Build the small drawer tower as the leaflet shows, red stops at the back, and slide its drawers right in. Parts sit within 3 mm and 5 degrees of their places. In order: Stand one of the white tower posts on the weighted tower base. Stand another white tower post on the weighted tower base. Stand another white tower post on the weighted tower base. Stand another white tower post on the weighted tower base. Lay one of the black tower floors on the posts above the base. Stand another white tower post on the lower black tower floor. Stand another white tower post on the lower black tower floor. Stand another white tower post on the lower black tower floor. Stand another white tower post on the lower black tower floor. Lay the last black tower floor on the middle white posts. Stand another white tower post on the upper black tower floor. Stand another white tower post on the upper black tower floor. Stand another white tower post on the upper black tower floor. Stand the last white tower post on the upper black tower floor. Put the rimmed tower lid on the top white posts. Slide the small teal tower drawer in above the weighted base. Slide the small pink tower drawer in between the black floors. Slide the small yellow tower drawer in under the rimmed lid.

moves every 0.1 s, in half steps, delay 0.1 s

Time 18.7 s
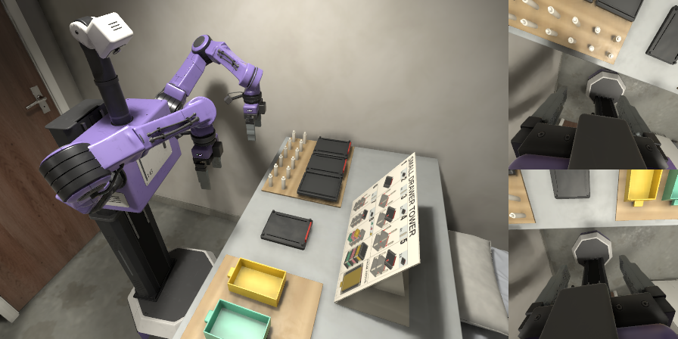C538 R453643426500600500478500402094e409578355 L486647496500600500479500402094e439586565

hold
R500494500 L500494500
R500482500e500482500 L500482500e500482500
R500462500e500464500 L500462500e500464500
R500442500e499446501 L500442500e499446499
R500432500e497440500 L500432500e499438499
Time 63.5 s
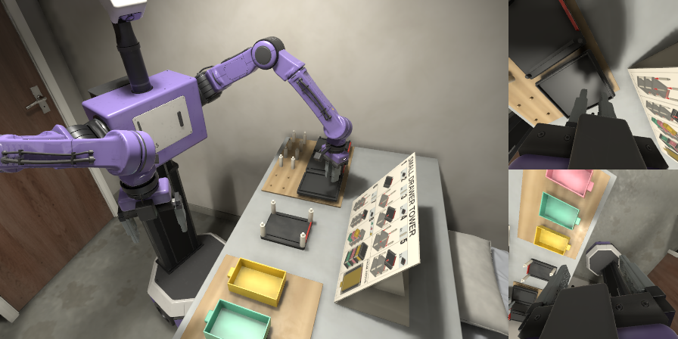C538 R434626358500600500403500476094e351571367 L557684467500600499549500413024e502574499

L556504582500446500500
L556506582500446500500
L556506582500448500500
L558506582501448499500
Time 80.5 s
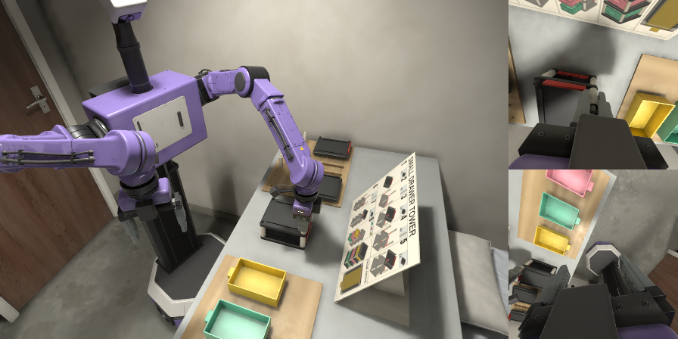C538 R434626358500600500403500476094e351571367 L522679403500600500463500407016e487586469

hold
L501500499
hold
hold
hold
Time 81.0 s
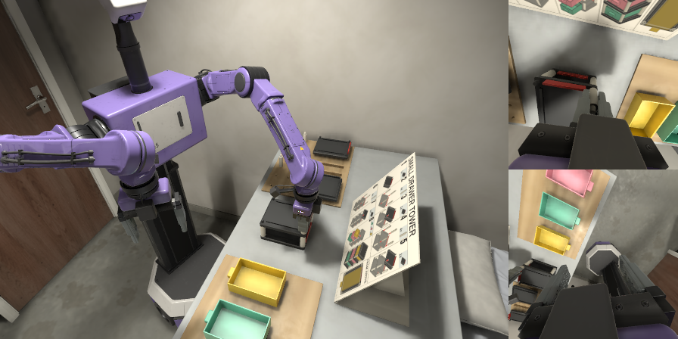C538 R434626358500600500403500476094e351571367 L522679403500600500463500407016e487586469

hold
L500502500500500500520
hold
hold
hold
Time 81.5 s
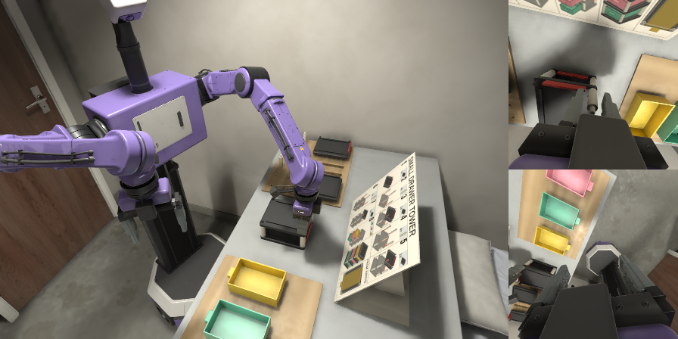C538 R434626358500600500403500476094e351571367 L522679403500600500463500407036e487586469

L499492501
L499470501
L500446508
L499422525
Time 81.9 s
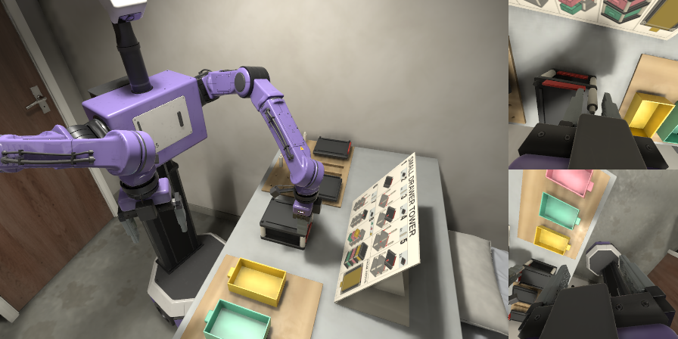C538 R434626358500600500403500476094e351571367 L522679403500600500463500407036e487586469

L500418551
L500442589
L502474618
L502504639
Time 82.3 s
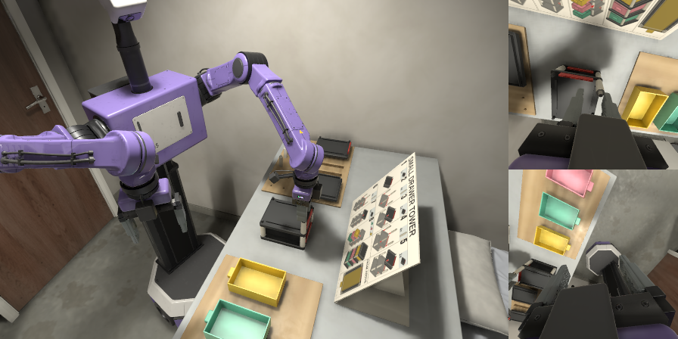C538 R434626358500600500403500476094e351571367 L522667411501600500463500407036e487572478

L502518647
L500524651
L500524651e514450593
L500524651
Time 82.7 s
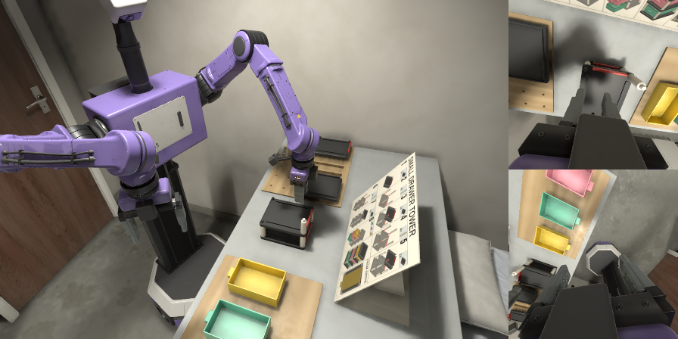C538 R434626358500600500403500476094e351571367 L522669429501600500463500407036e488564488

L500524651
L500526651
L499526650
L497526649
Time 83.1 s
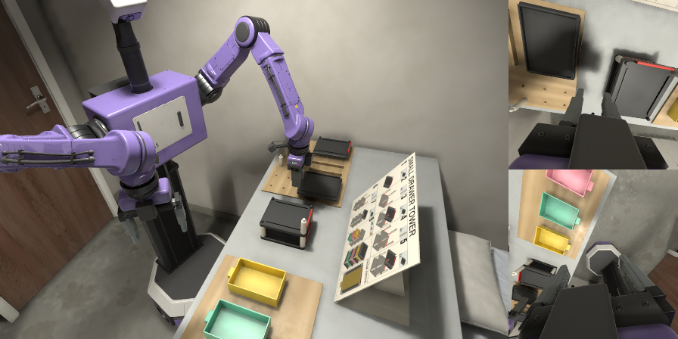C538 R434626358500600500403500476094e351571367 L522672452500600500463500407036e489558501

L495524648
L489524648
L485524649
L475526647e489486580
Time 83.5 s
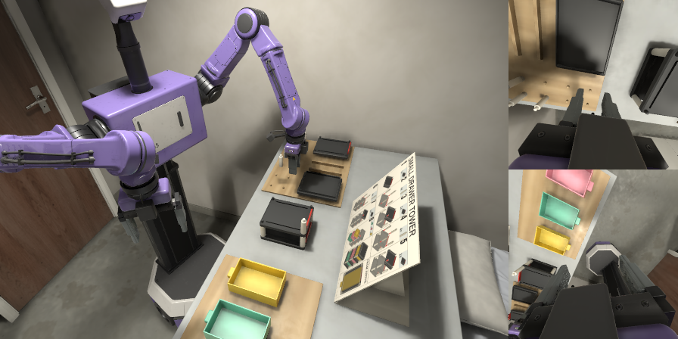C538 R434626358500600500403500476094e351571367 L521676474500600500463500407036e489554514

L469526647
L462526645
L460524637
L462520619
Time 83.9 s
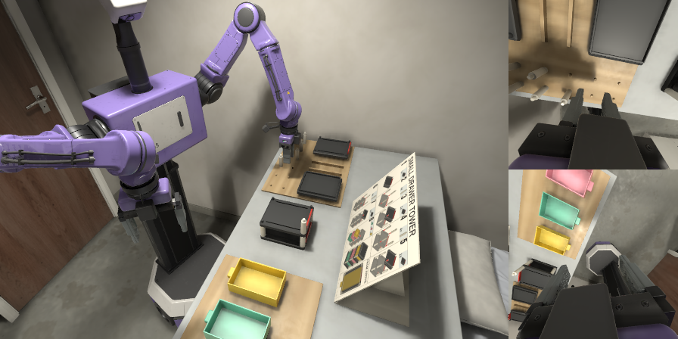C538 R434626358500600500403500476094e351571367 L517680496500600499463500407036e487552526

L469516593
L480510561
hold
hold
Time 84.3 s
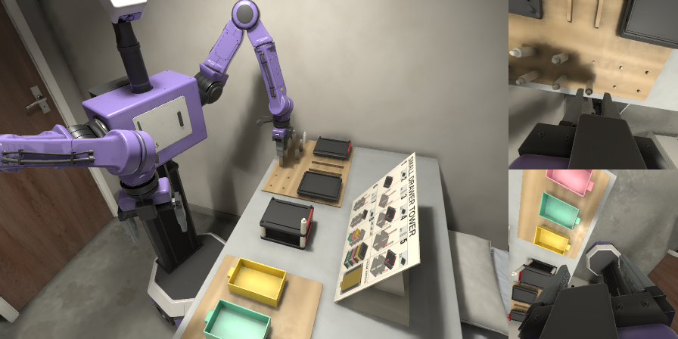C538 R434626358500600500403500476094e351571367 L512683512500600499463499407036e485551533

hold
hold
hold
hold
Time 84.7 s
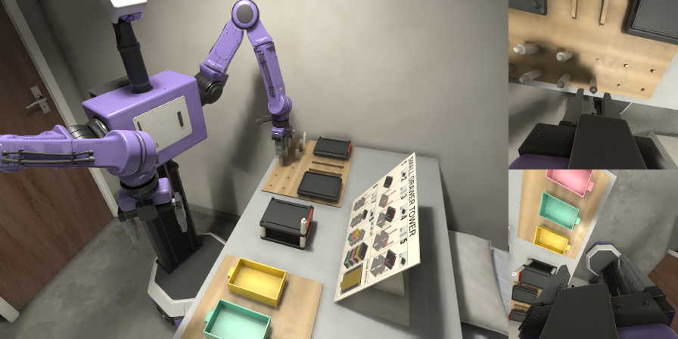C538 R434626358500600500403500476094e351571367 L511683514500600500463500407036e484551533

L500518500
L501538499
L501556499
L501566499
L500566500
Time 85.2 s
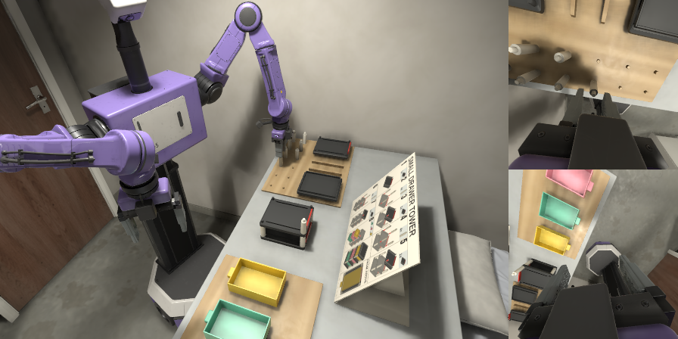C538 R434626358500600500403500476094e351571367 L512687514500600500463500407036e488553530

L500558500
L500540500
hold
hold
